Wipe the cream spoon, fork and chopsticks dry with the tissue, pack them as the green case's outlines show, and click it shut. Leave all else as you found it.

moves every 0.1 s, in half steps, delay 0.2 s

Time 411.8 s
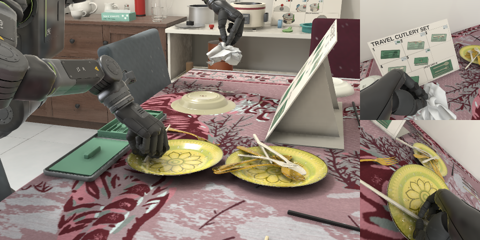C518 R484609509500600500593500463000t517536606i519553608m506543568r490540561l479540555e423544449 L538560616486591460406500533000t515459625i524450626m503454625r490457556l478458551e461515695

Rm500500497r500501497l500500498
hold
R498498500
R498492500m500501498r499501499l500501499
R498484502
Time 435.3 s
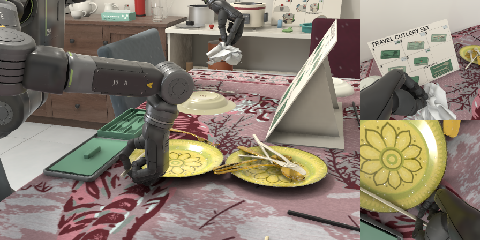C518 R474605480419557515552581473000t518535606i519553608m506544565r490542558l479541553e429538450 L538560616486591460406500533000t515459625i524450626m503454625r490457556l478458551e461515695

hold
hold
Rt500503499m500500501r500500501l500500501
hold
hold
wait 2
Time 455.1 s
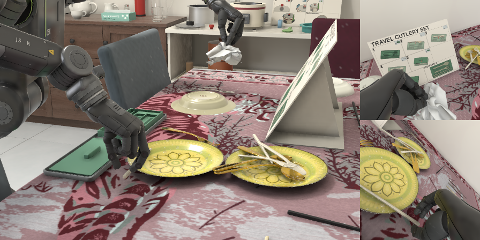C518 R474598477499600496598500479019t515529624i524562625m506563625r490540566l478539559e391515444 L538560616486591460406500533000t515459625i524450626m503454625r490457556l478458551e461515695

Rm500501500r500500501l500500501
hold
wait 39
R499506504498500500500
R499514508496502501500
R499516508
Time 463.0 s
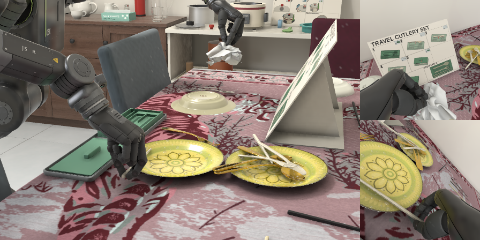C518 R474603478498600494598500478001t515539624i523555625m506555625r490540562l479539555e395518444 L538560616486591460406500533000t515459625i524450626m503454625r490457556l478458551e461515695

hold
Rr500501497l500501498
hold
hold
hold
Rr499501499l500501499
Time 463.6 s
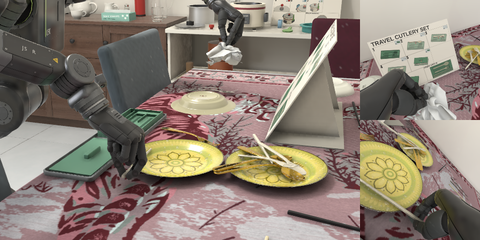C518 R474603478498600494598500478001t515539624i523555626m507555625r490541557l479541551e395518444 L538560616486591460406500533000t515459625i524450626m503454625r490457556l478458551e461515695

hold
hold
Rr500502499l500501500
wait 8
R502498498501502514500
R504496499505506529500
R506496501508508536500
R504496503507508538500
R504496501507506538500
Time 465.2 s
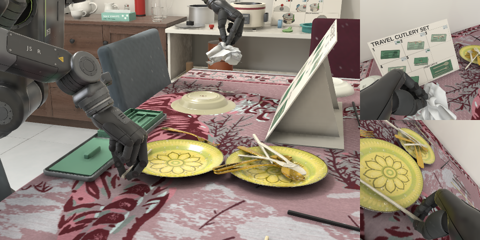C518 R474602478485599496596513476001t515538624i523555626m507555625r490543556l478542551e399521443 L538560616486591460406500533000t515459625i524450626m503454625r490457556l478458551e461515695

R504498501508506536500
R504500501508508536500
R504500501508508536500
R504500501508508536500
R504500501508508536500
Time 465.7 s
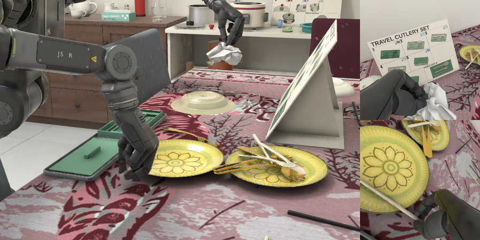C518 R475602478454588506584546472001t515538624i523555626m507555625r490543556l478542551e411529444 L538560616486591460406500533000t515459625i524450626m503454625r490457556l478458551e461515695

R502500500508508536500e552520513
R502502500508508536500
R502502498508508534500
R500504500510508534500
R500502500510510534500
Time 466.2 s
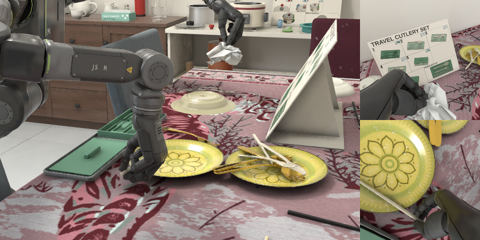C518 R475602479429568516562573471001t515538624i523555626m507555625r490543556l478542551e424535448 L538560616486591460406500533000t515459625i524450626m503454625r490457556l478458551e461515695

R500504500510508532500
R500502500507504519500
hold
hold
R498498502498500500500
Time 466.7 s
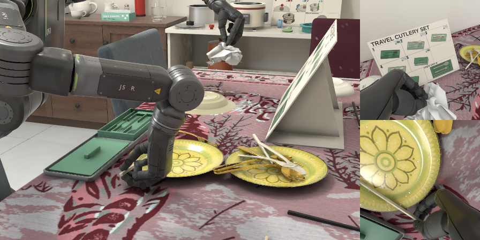C518 R475603479416547526541588474001t515538624i523555626m507555625r490543556l478542551e432539451 L538560616486591460406500533000t515459625i524450626m503454625r490457556l478458551e461515695

hold
hold
R500498502500500500500
hold
R498496502
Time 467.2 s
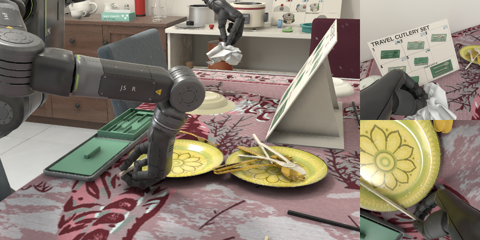C518 R475603479415547526540588474001t515538624i523555626m507555625r490543556l478542551e432539452 L538560616486591460406500533000t515459625i524450626m503454625r490457556l478458551e461515695

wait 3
Rt502513495i499493497
Rt501506498i500497499m500497499
Rt500499500i500501500m500501500
hold
Rt500499500i499502500m500502500
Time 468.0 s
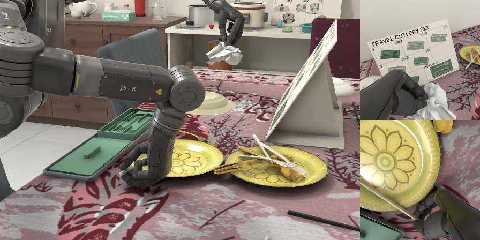C518 R474602479415547526540588474003t515538624i524555626m507555625r490543556l478542551e432539451 L538560616486591460406500533000t515459625i524450626m503454625r490457556l478458551e461515695

Rt500498500i500502500m500502500
Rt500496500i500505500m500505500
Rt500496500i500505500r500499502l500500503
Ri500504500r500498506l501498505
Rr500498504l500499503
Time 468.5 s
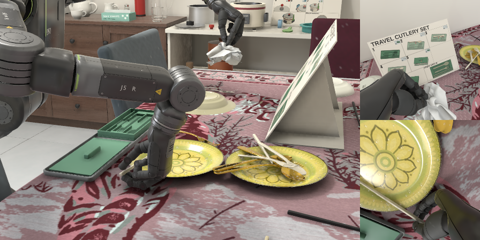C518 R474602479415547526540588474011t515534624i523559626m507560625r490543556l478542551e432539451 L538560616486591460406500533000t515459625i524450626m503454625r490457556l478458551e461515695

Rr500498506l501498505
Rr500499505
hold
Rl500500502
Rr500500501
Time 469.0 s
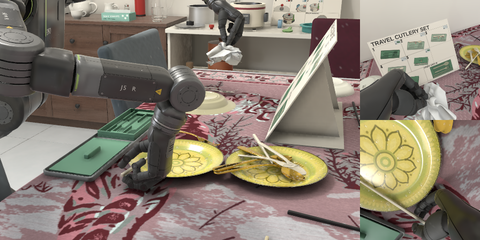C518 R474602479415547526540588474015t515532624i523562626m507562625r490540564l479539558e432539451 L538560616486591460406500533000t515459625i524450626m503454625r490457556l478458551e461515695

Rr500500501
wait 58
R498496502494498487500t500498500i501502500m500502500
R498494502489496472500t500497500m500503500
R496492499488494465500
R496494501488494465500i500501500
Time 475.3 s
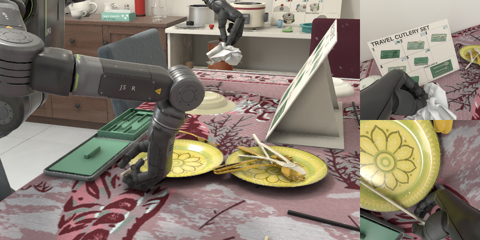C518 R475603479418552524546584472017t515531624i524563626m507563625r490540566l478539560e428538450 L538560616486591460406500533000t515459625i524450626m503454625r490457556l478458551e461515695

R496494501488496465500
R493494503488496465500
R493494503488496465500
R493494503486494465500
R493494503486494465500
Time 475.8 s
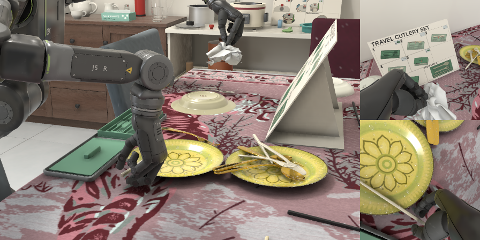C518 R475602478438578513571562467020t515529624i524564626m507565625r490540566l478539560e416532445 L538560616486591460406500533000t515459625i524450626m503454625r490457556l478458551e461515695

R493494505488494465500
R491494504488496465500
R491494503488496465500
R491496503488494465500
R493496503488494465500
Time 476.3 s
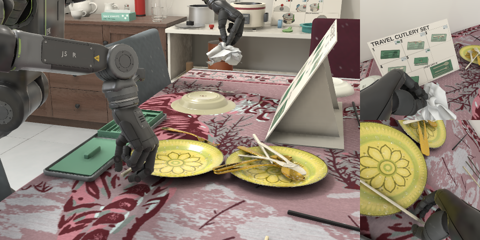C518 R474602479465594500588532465020t515529624i524564626m507565625r490540566l478539560e405526444 L538560616486591460406500533000t515459625i524450626m503454625r490457556l478458551e461515695

R491498504490496466500
R491498504490496468500
R493498503494496479500
hold
hold
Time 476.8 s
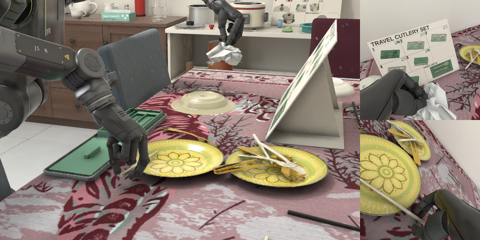C518 R473602479494599489594502467020t515529624i524564626m507565625r490540566l478539560e399521443 L538560616486591460406500533000t515459625i524450626m503454625r490457556l478458551e461515695

R500498500
hold
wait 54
R500498502500502500500
hold
hold
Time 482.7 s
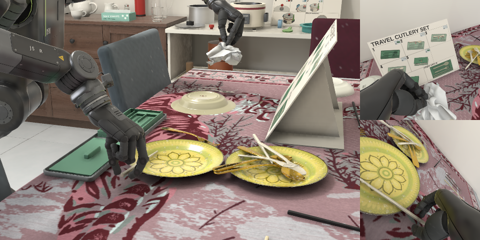C518 R474602479496599489594500467020t515529624i524564626m507565625r490540566l478539560e399521443 L538560616486591460406500533000t515459625i524450626m503454625r490457556l478458551e461515695

R498498502
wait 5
Rt500504500i500494500m499495500
Rt500505500
Ri500493500m500495500
Rt500504500i500493500m500495500
Rt500504500i500494500m500495500
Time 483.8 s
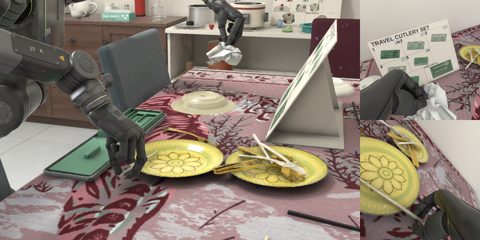C518 R474602479496599489594500467011t515533624i524559626m506560625r490540566l478539560e399521443 L538560616486591460406500533000t515459625i524450626m503454625r490457556l478458551e461515695

Ri500493499m500495500
Ri499498499m500495500
Ri499496499m500499499
Rt501510497i498494498m500497498r500500499l500500499
Rt502518494i498491497m499494496r500500497l501500497
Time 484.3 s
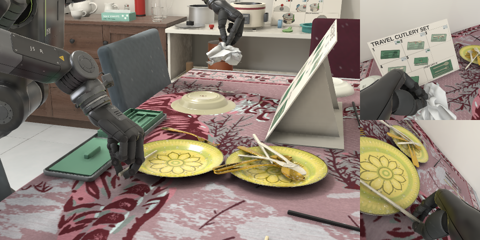C518 R474602479496599489594500467004t515535625i524554626m506554626r490540566l478539560e399521443 L538560616486591460406500533000t515459625i524450626m503454625r490457556l478458551e461515695

Rt503521492i497489496m499492496
Rr500500497
Ri497488495m500491495r500500497l501500498
Rl500500498
Rr500500497l500500498
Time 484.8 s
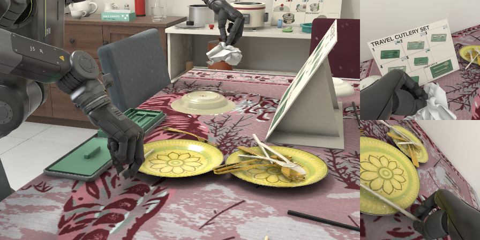C518 R474602479496599489594500467001t515537624i524553626m506554625r490540562l479539556e399521443 L538560616486591460406500533000t515459625i524450626m503454625r490457556l478458551e461515695

Rm499491496r500500497l500500498
hold
Ri497489496r500501498l500501498
R500490502
R500482502
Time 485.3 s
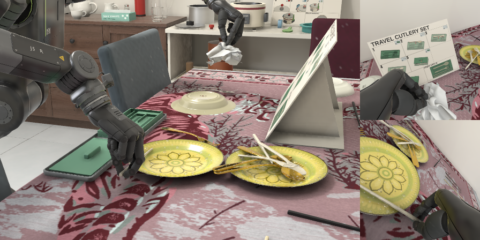C518 R474602479496599489594500467001t515537624i524552626m506554625r490540558l479540553e399521443 L538560616486591460406500533000t515459625i524450626m503454625r490457556l478458551e461515695

R500476502r499501499l500501499
R501470506
R508462512
R513452519r500501499l500501499
R518446526
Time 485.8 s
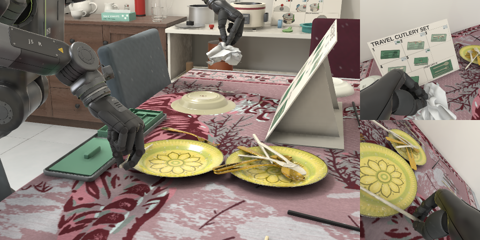C518 R474596480496599489594500467001t515537624i524552626m506554625r490541557l478541552e398519444 L538560616486591460406500533000t515459625i524450626m503454625r490457556l478458551e461515695

R525444533
R531454540500494498500
R538468549501486492500
R546482559504478489500
R555492569506474487500
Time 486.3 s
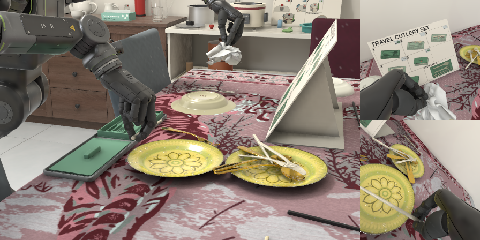C518 R482584489499599490596498471001t515537624i524552626m506554625r490542556l478542551e405524444 L538560616486591460406500533000t515459625i524450626m503454625r490457556l478458551e461515695

R560496574506472487500e561534509
R561498578506472487500e567534514
R562500576507472485500e562532517
R560502576509472485500
R560508574506472491500
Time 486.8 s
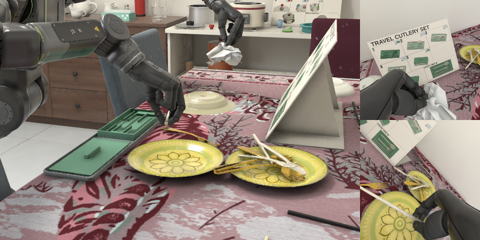C518 R498583508512599497599488495001t515537624i524552626m506554625r490542556l478542551e421534447 L538560616486591460406500533000t515459625i524450626m503454625r490457556l478458551e461515695

R562516576500474498500
R562522574497476506500
R562526574497476508500
R562528574497476508500e582522555
R560528574495478507500
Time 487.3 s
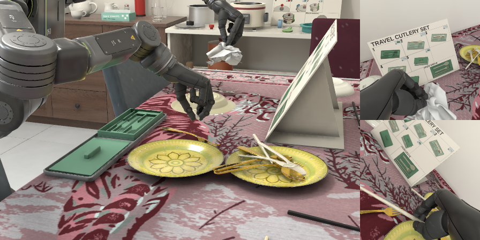C518 R515588528512599500598488518001t515537624i524552626m506554625r490542556l478542551e441543457 L538560616486591460406500533000t515459625i524450626m503454625r490457556l478458551e461515695

R558528573495478507500
R560528576497476508500
R562528574497476508500
R558528571497478508500
R538518547497484506500
